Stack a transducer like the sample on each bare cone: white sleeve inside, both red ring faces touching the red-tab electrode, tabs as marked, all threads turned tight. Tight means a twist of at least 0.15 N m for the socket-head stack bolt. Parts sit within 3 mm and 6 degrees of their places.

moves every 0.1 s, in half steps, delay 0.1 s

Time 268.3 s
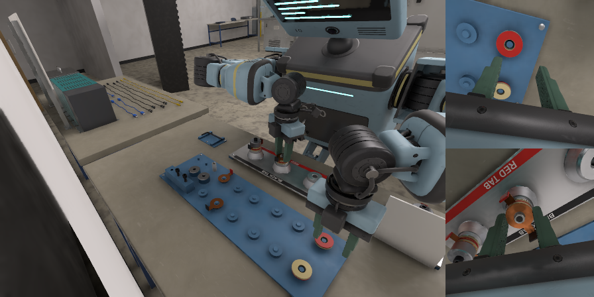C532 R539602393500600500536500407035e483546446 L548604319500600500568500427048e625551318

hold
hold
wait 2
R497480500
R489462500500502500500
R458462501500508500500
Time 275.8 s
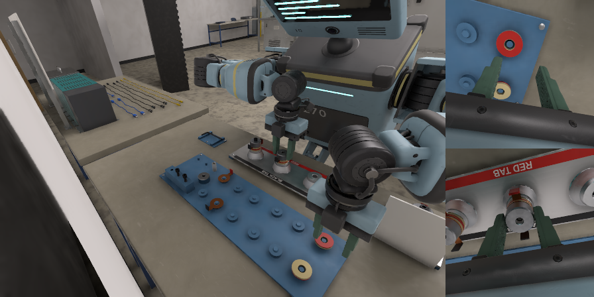C532 R539601393500600500568500427038e483546446 L548604319500600500568500427048e625551318

R500500500500500500508
hold
hold
R500498500
R500480500
R496462499
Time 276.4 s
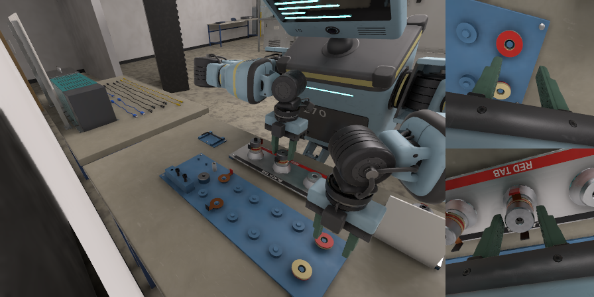C532 R539600393500600500568500427046e483546446 L548604319500600500568500427048e625551318

R473454496
R445458494500500500480
R416472492e478490543
R399488489
R394496489
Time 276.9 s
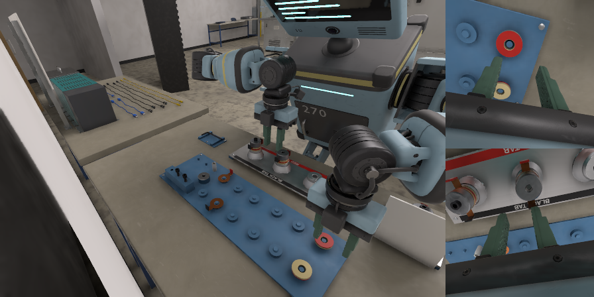C532 R525590391500600500568500427026e479543455 L548604319500600500568500427048e625551318

R395502488
R394506486
R394510489
R394510489
R395510488e496504510
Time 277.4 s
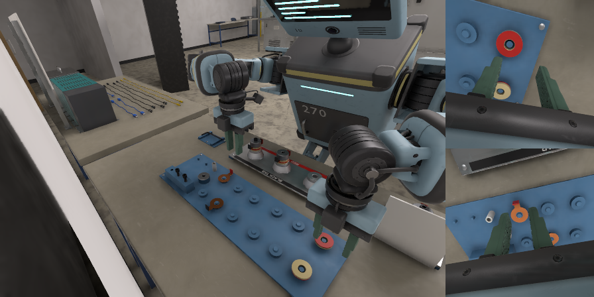C532 R496591388500600500568500427026e475547462 L548604319500600500568500427048e625551318

R395512488
R395512488
R398512488
R401510488
R421508490
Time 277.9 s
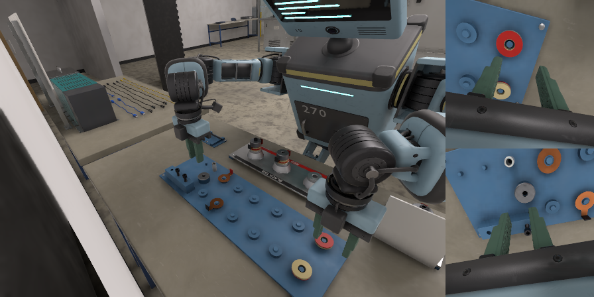C532 R468594385500600500568500427026e475549461 L548604319500600500568500427048e625551318

R440506493
R469504495
hold
hold
hold
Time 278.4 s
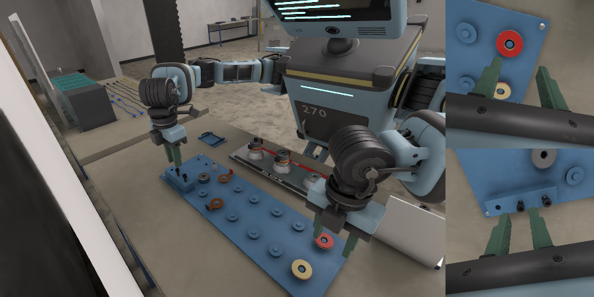C532 R457595384500600500568500427026e476550458 L548604319500600500568500427048e625551318

R501514499
R501530499
R503532500
R500524500
R500516500
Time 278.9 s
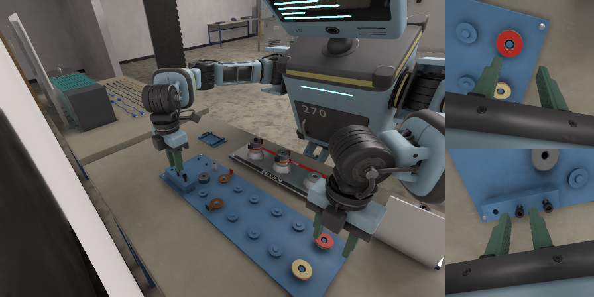C532 R457600384500600500568500427026e476552459 L548604319500600500568500427048e625551318

R500508500
hold
hold
R500500500500500500474
hold
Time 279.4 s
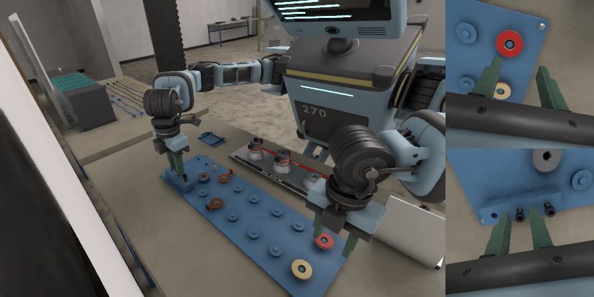C532 R457602384500600500568500427019e476553459 L548604319500600500568500427048e625551318

hold
hold
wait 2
R501480499
R501458499
R500446500
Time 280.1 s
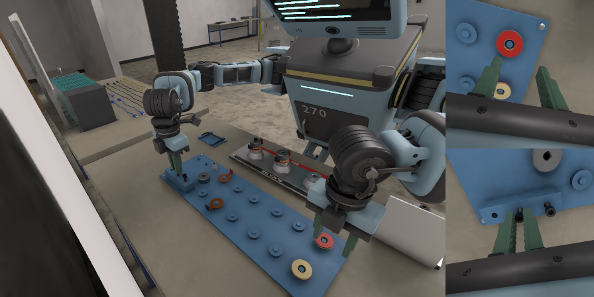C532 R457599384500600500568500427012e476551458 L548604319500600500568500427048e625551318

R501444501
R510444501500498500500
R528448502500496500500
R562460507501492499500
R589474511501488499500e496480524
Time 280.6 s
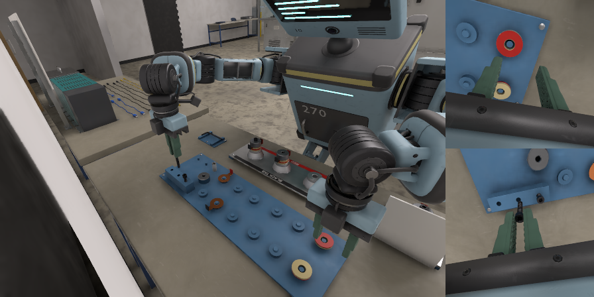C532 R462585384500600500570500428012e477545459 L548604319500600500568500427048e625551318

R603484514500486500500
R609490514500486500500
R609494514501488499500
R609496514500488497500
R609496514500486497500
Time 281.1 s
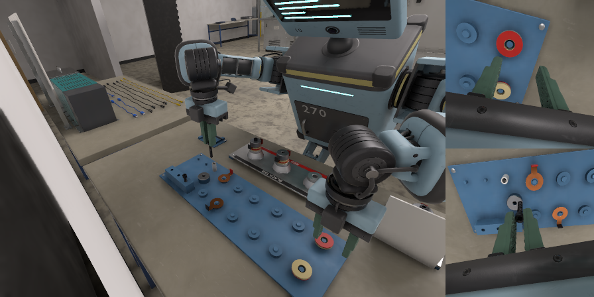C532 R490581388499600500578501438012e476542462 L548604319500600500568500427048e625551318

R609498514501486499500
R611500512501486499500e515486473
R611500512501486499500e518484470
R609500514500488500500e519488466
R603500514499488499500e523488461
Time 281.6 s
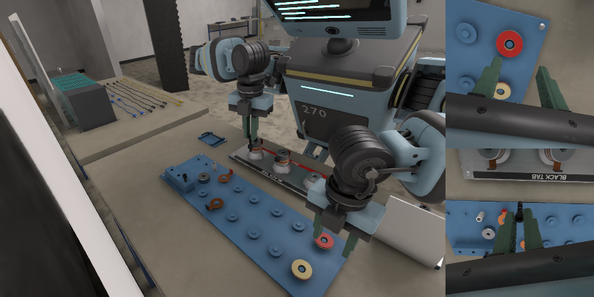C532 R520581392499600500586501448012e481539455 L548604319500600500568500427048e625551318

R585502510500490497500e521490467
R560502507501492499500
R533500504
hold
hold
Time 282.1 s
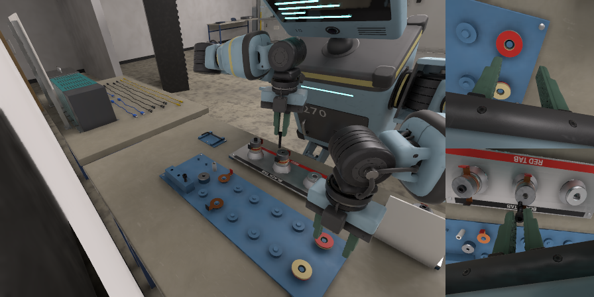C532 R537581394500600500589500454012e484537449 L548604319500600500568500427048e625551318

hold
hold
R507508498
R513514498
R511514500
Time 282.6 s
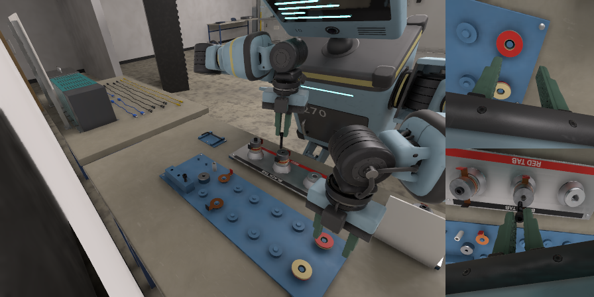C532 R538583393500600500589500454012e485538448 L548604319500600500568500427048e625551318

R506510500
R503508500
R503508500
R500508500
R500510500
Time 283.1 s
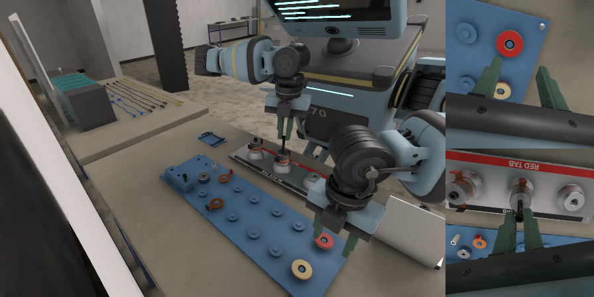C532 R539585393500600500589500454012e485539447 L548604319500600500568500427048e625551318

R500518500
R500524500
R500528500
R501528501
R500528500
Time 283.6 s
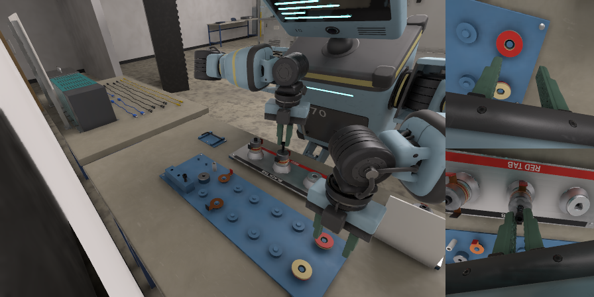C532 R539591393500600500589500454012e484541447 L548604319500600500568500427048e625551318

R500526500
R500520500
R500512500
hold
R499502501
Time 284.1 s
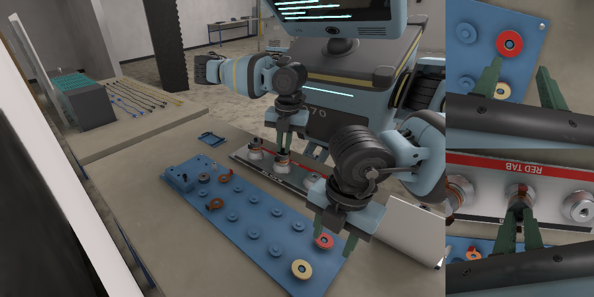C532 R539596393500600500589500454012e484545446 L548604319500600500568500427048e625551318

R499502501500498500500
hold
R499502501500500500500
R499502501500508500500
R500502500500546500500e501484504
R500502500500588500500
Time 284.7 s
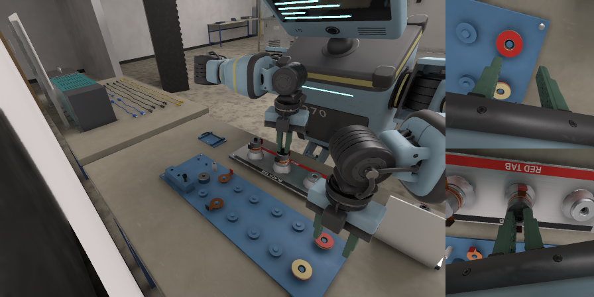C532 R539596393500600500582500443012e484544447 L548604319500600500568500427048e624552318

R500502500501608501500
R500502500501612501500
R500502500500610500500e503476506
R500502500500610500500
R500502500500610500500
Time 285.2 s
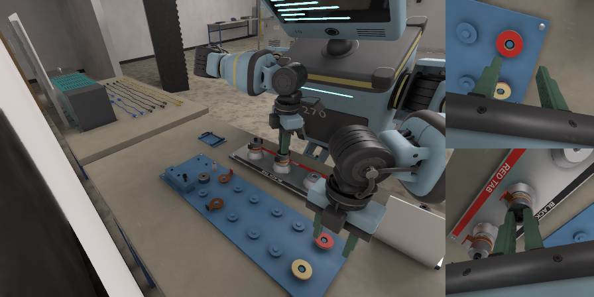C532 R539596393500600500504500400012e485539447 L548604319500600500568500427048e625552318

R500502500500610500500
R499502501501612501500e509472503
R499502501501610501500
R499502501501610501500
R499502501501610501500
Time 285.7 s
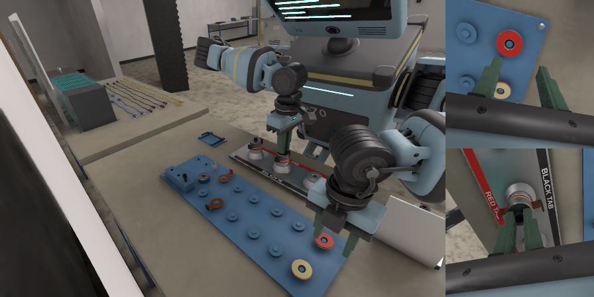C532 R539596393500600500411500455012e486532448 L548604319500600500568500427048e625551318

R499502501500612503500e513468504
R499502501500612503500
R499502501500610500500
R499502501500610500500e516468504
R499502501501610501500
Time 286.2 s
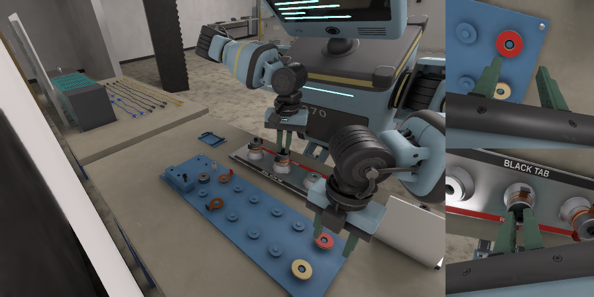C532 R539596393501600500416501554012e490524450 L548604319500600500568500427048e625551318

R499502501501610501500
R499502501501610501500
R499502501501610501500e526462502
R499502501501612501500
R499502501501606501500
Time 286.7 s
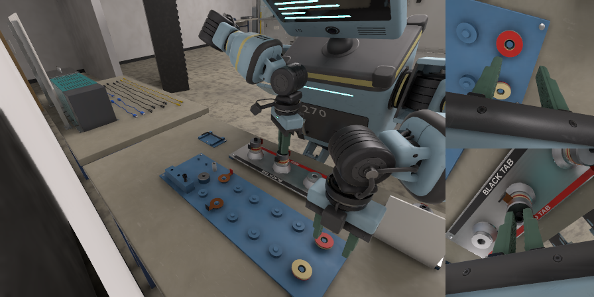C532 R539596393501600500504500600012e495515451 L548604319500600500568500427048e625551318

R499502501501578501500
R499502501501548501500
R499502501501522501500
hold
R499502501500500500500
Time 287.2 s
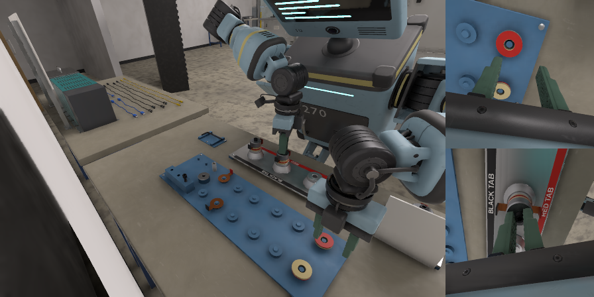C532 R539596393500600500544500590012e499511451 L548604319500600500568500427048e625551318

hold
R499502501500500500510
hold
hold
hold
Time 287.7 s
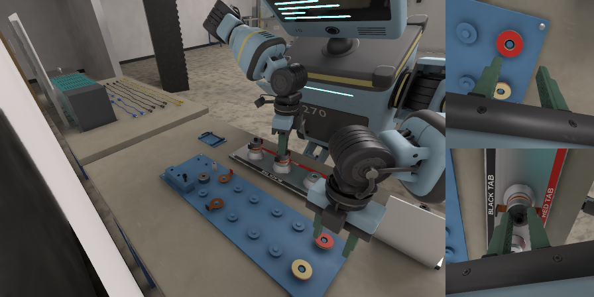C532 R539597393500600500544500590022e498511451 L548604319500600500568500427048e625551318

R501500499500490500500
R501500499500452500500
R501498499500412500500
R499498499500394500500
R500498500500390500500
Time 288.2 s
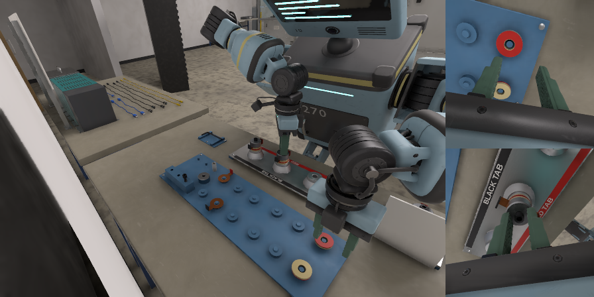C532 R539596393500600500491500600022e494517450 L548604319500600500568500427048e625551318

R500500500500390500500e482530496
R500500500500390500500
R501500499500390500500
R500500500501390499500
R500500500501390499500e486528497
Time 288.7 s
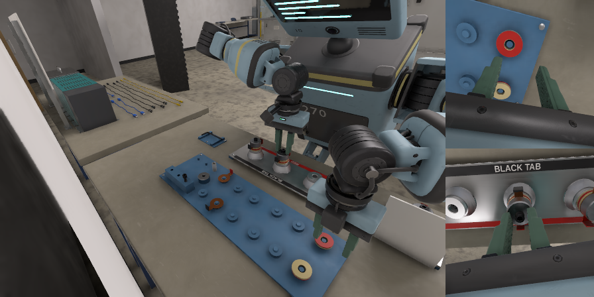C532 R539596393500600500415500552022e490524449 L548604319500600500568500427048e625551318

R500500500499390499500
R500500500499388499500
R500502500500388500500e490526496
R500502500500390500500
R500500500500390500500
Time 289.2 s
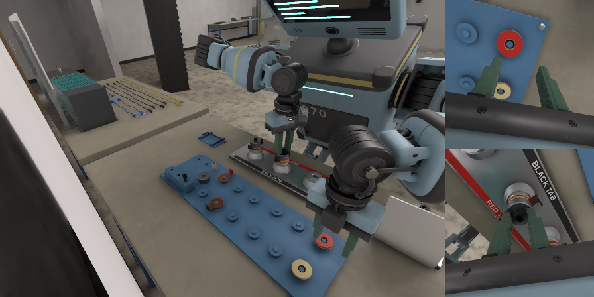C532 R539596393500600500417500444022e486533448 L548604319500600500568500427048e625551318

R500500500501390499500e493524496
R500500500500390500500
R500500500500390500500
R501502501500390500500e496522496
R500500500500388500500
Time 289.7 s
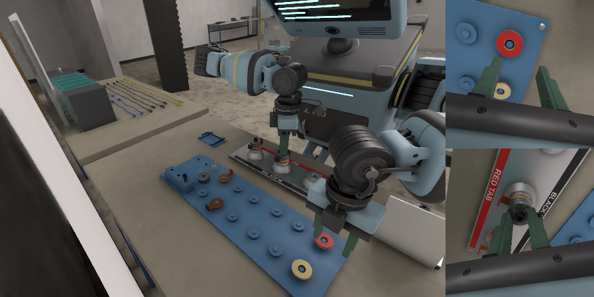C532 R539596393500600500495500400022e485539447 L548604319500600500568500427048e625551318

R500500500501388499500
R500500500501390499500e497516497
R500500500500390500500
R500500500500390500500
R500500500500390500500
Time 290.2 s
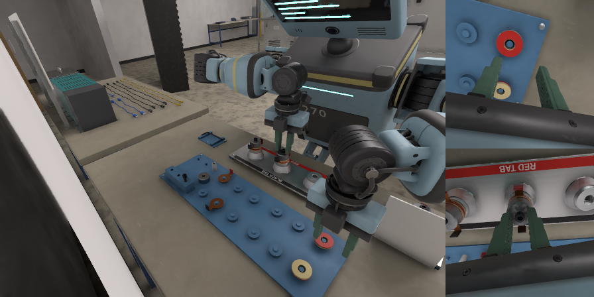C532 R539596393500600500589500454022e483545446 L548604319500600500568500427048e625551318

R500500500500390500500e497514497
R500500500500392500500
R500500500500410500500
R500500500500436500500
R500500500500466500500
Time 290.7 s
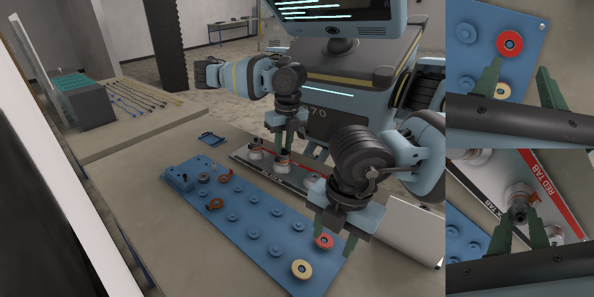C532 R539596393500600500592500539022e483549446 L548604319500600500568500427048e625551318

R500500500500488500500
hold
R500500500500500500478
hold
hold
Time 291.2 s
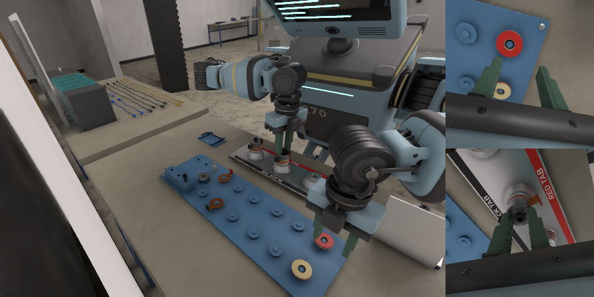C532 R539596393500600500590500544013e483549446 L548604319500600500568500427048e625551318

hold
R500500500500508500500
R500500500500548500500e500488503
R500500500500588500500
R500500500500606500500
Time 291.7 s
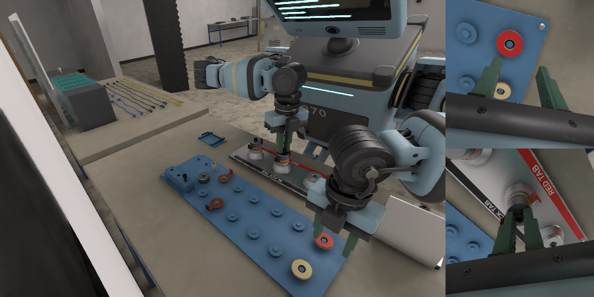C532 R539596393500600500599500511012e483548446 L548604319500600500568500427048e625551318

R500500500500610500500e504482501
R500500500500610500500
R500500500500610500500e504480501
R500500500501610501500
R499500499501610501500e504474504
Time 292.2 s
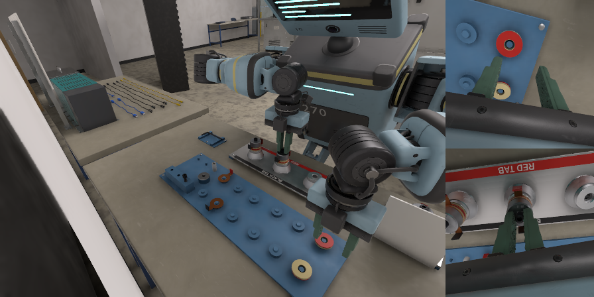C532 R539596393500600500560500420012e484543447 L548604319500600500568500427048e625550318

R500500500500612500500
R500500500499612501500
R500500500499610501500
R500500500500610500500e506478503
R499500501500610500500
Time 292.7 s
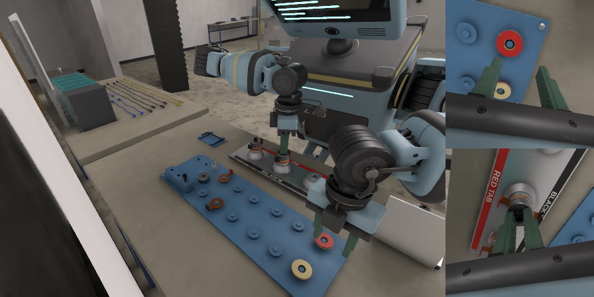C532 R539596393500600500462500408012e485537448 L548604319500600500568500427048e625551318

R499500501501610501500e507472504
R499500501501610501500
R500500500501612501500
R500500500501612501500e510472504
R500500500499610501500
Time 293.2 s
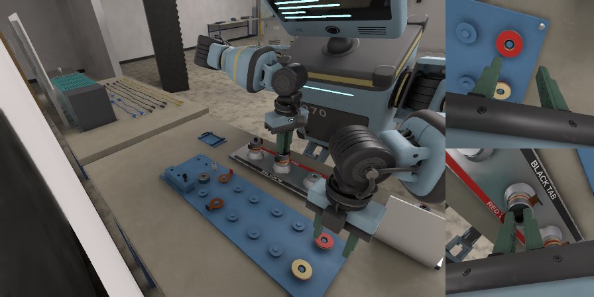C532 R539596393500600500403500476012e487532448 L548604319500600500568500427048e625551318

R500500500499610501500
R500500500501610501500e514470503
R501500501501610501500
R501500501500610500500
R501500501500610500500e518466504
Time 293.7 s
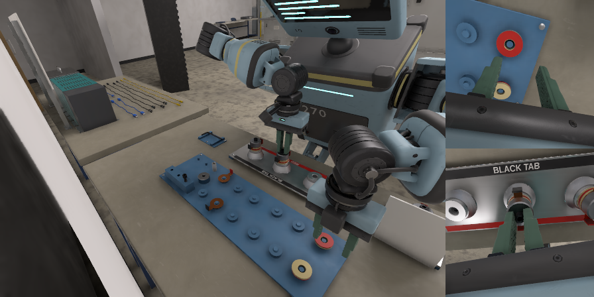C532 R539596393500600500437500578012e491523450 L548604319500600500568500427048e624551318

R501500501501610501500
R500500500501610501500
R500500500500612500500
R500500500500612500500e530462504
R500500500501602501500
